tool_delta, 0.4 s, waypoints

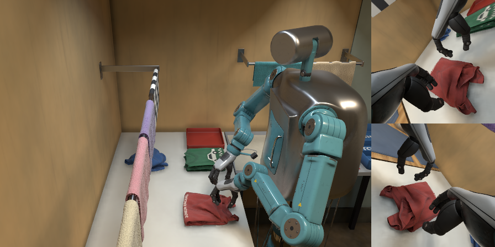R 158 880 1193, -3 100 -1, -88 -3 -47, 34, tips 15 22 124, 21 71 125, 4 71 125. L 158 880 1052, -3 100 1, 90 3 -44, 34, tips 15 -22 124, 22 -71 126, 4 -71 125. Base. Camera 986, 0 45 89, 100 0 0

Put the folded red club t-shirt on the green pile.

R451598506504500501501t500500500i500500500m500500500 L452400506496499499499t500500500i500500500m500500500 B500500500
